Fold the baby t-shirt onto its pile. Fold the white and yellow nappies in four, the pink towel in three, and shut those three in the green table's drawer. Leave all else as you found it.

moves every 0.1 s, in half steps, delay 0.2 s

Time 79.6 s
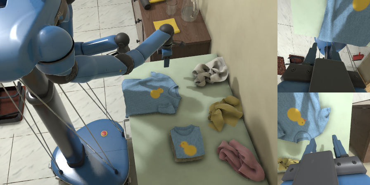C554 R526813527500600500487500599050e473746468 L470816518500600500513500401040e392777524

R500550500e500542500 L500550500e500542500
R500550500e500540500 L500552500e498542500
R500544500e500540500 L500546500e500540500
R500540500e500540500 L498538500e500540500
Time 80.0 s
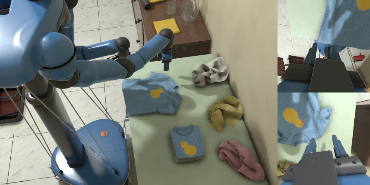C554 R525823527500600500487500599050e473755468 L470826518500600500513500401040e392786524

R500538500e500542500 L498536500e502542500
R500536500e500544498 L500536500e502544498
R500528500e498546498 L500530500e506544499
R498516500 L500516500
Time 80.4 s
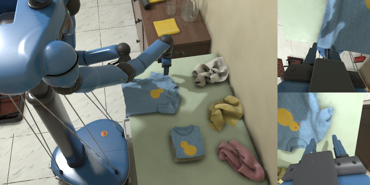C554 R526831527500600500487500599050e473762468 L470834518500600500513500401040e392792524

hold
R500498500
hold
L500500500
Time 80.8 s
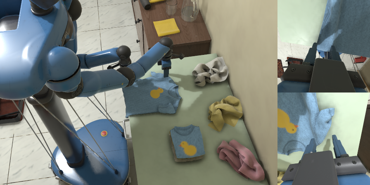C554 R526835528500600500487500599050e473768468 L470838518500600500513500401040e392798524

hold
R500506500 L498504504
R500514500500500500497 L491512509
R500518500 L489514511
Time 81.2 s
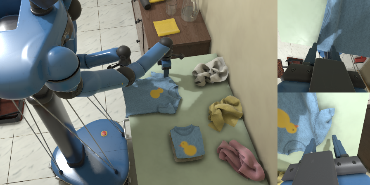C554 R526835527500600500487500599050e473767468 L470838518500600500513500401040e392798523

R500516498 L491514511
R500510500 L495510507
R500504500
hold
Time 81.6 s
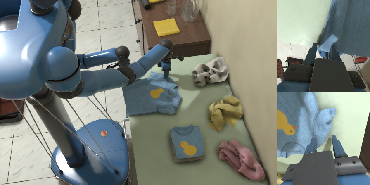C554 R526838527500600500487500599047e474767468 L468841520500600500513500401040e390797523

hold
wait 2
R500514500 L498506500
R500528500 L500514500
R500524500 L500514500
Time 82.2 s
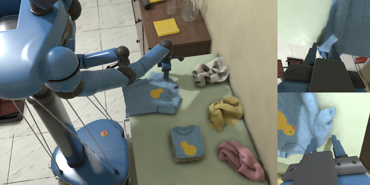C554 R526840527500600500487500599047e474766469 L468842520500600500513500401040e389797523

R500512500 L500508500
L500504500
R500502500 L500502500
R500502500500500500496 L500502500500500500496
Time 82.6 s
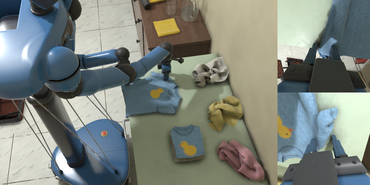C554 R526843527500600500487500599047e475765469 L468844520500600500513500401040e389797523

hold
hold
hold
hold
R500502500
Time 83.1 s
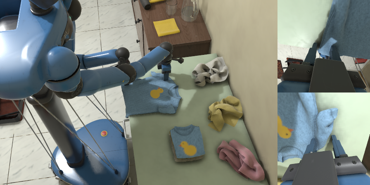C554 R526843527500600500487501599046e475764470 L468844520500600500513500401040e389797523

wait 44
R500502500502500500490 L500502502500500502490
hold
hold
hold
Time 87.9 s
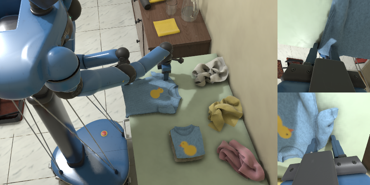C554 R526843527500600500487500599043e475765469 L468844520500600500513500401036e389797522

hold
hold
hold
hold
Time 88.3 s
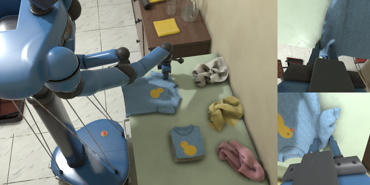C554 R526843527500600500487500599033e474765469 L468844520500600500513500401026e389797522

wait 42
R500502500500500500490 L500502500500500500490
R500502500500500500490
R500502500500500500490
hold
R500502502500500500497
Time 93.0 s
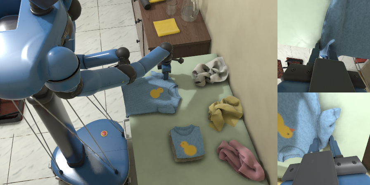C554 R526843527501600500487500599023e474765469 L468844520500600499513499401026e389797522

hold
hold
hold
hold
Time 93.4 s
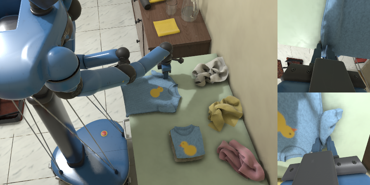C554 R526843527501600500487500599020e475765469 L468844520500600499513499401016e389797522

hold
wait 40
R500502500500500502490 L500502500502500500492
hold
hold
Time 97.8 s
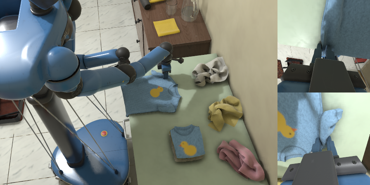C554 R526843527500600500487500599020e475764470 L468844520500600500513500401016e389797523

hold
R500502500502500500497
hold
R500502500500500500503
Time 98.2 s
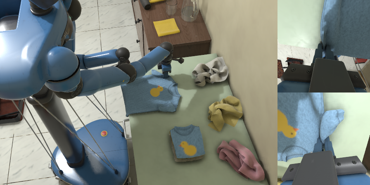C554 R526843527500600499487501599011e475764470 L468844520500600500513500401007e389797523

hold
R500502500500500500495 L500502502500500500495
hold
hold
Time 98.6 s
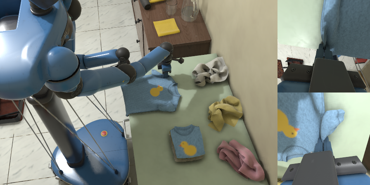C554 R526843527500600500487500599006e475764469 L468844520500600500513500401007e389797523

hold
hold
hold
hold
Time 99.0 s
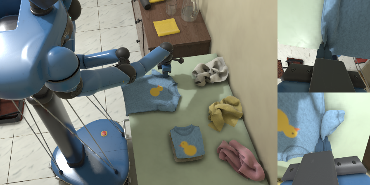C554 R526843527500600500487500599004e475764469 L468844520500600500513500401003e389797523

hold
R507480489501506492500 L506480499501506494500
R515458476502514486500 L514458500502514486500
R519446464504518482500 L520446501504518482500
R521442462504518482500 L522444499504518482500
R523448461504520482500 L526446501506518483500
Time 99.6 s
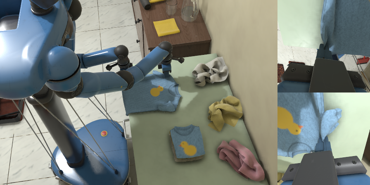C554 R528838524507600501494499600004e471771465 L470838520507600501506500400003e388797523

R529452463505522480500 L531452506507520481500
R533456462507524481500 L535458509507522481500
R533458462508524483500 L537460511508524483500
R533460462508524483500 L539460511510524483500
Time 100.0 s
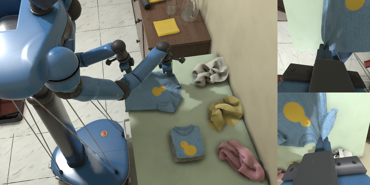C554 R533826516521598503509495600004e467780457 L476826521521598503491505401003e389797523

R535462462508524483500 L541460511510524483500
R533462462510524483500 L543460512510524483500
R529462461512524483500 L543462512512524483500
R525460463512524483500 L543462512512524483500
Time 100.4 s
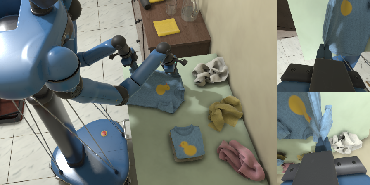C554 R541818507534594505525486596004e465783452 L485818523534594504474514404003e393798522

R519458464512524483500 L545458510514524484500
R515458462514524484500 L544458506514522484500
R513458461516524484500 L544458504514522484500
R511458461516524484500 L546456506516524484500
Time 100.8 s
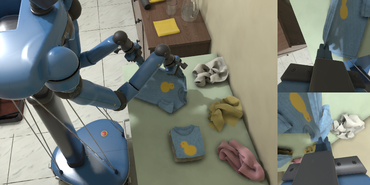C554 R546808498548587507541471586004e462788446 L496808526548588506459529414003e401800522

R511458461516524484500 L546456506518524484500
R511456463518524486500 L546456506520524484500
R511454465518522486500 L548456506520522484500
R509456465520522486500 L549454508520522486500
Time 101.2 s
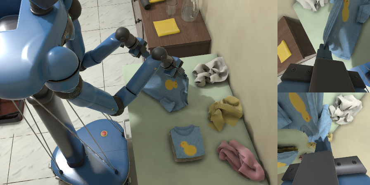C554 R548799490558581508550457575004e460790442 L505799527558581508449543425003e407800522

R509454465520522486500 L547454508520522486500
R508452469520522486500 L548452506520522486500
R506452472522522487500 L548450506522520487500
R505448476522520489500 L548446506522518487500
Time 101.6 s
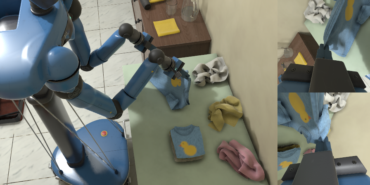C554 R550788482568572509557439556004e458792438 L517788529568573509443560444003e419800522

R503444478522518489500 L550444504522518487500
R501438480522518487500 L552440503524518489500
R496436481524518489500 L554436501524518489500
R496436481524518489500 L553436499524518489500
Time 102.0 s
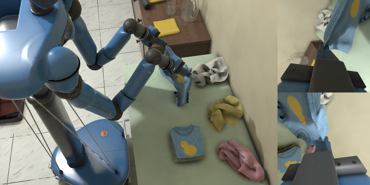C554 R551777477575565510558428539004e458792437 L527777530575565510442572461003e428799522

R496440483523516491500 L551440498524516489500
R496448485523516493500 L544446500523516491500
R496456487521516493500 L536454499521514493500
R497472492515510496500 L520472499515508496500
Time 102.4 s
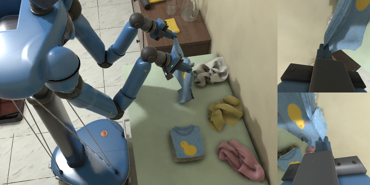C554 R550764473581557511555419517004e460791438 L538764529581557511445582483003e443796522

L506490499
hold
hold
hold
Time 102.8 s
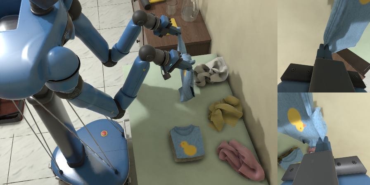C554 R550759472583555511554416507004e461791438 L542759529583555512446584493003e449793522

L498498500500502500500
hold
L500500500
hold
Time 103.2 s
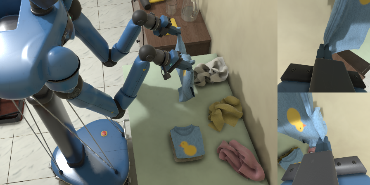C554 R550759472583555511554416507004e461791438 L542759529583555511446584493003e449793522

hold
hold
hold
hold
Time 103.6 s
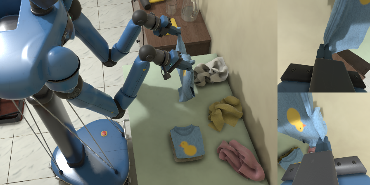C554 R550759472583555511554416507004e461791438 L542759529583555511446584493003e449793522

hold
hold
hold
hold
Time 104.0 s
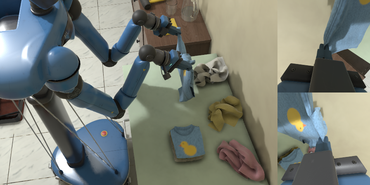C554 R550759472583555511554416507004e461791438 L542759529583555511446584493003e449793522

hold
hold
hold
hold
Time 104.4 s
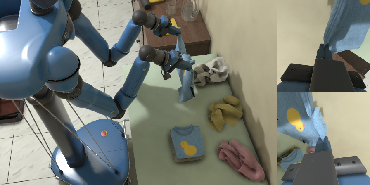C554 R550759472583555511554416507004e461791438 L542759529583555511446584493003e449793522

hold
hold
R496500499 L496500499
R476512497500500502500 L476512497500500502500
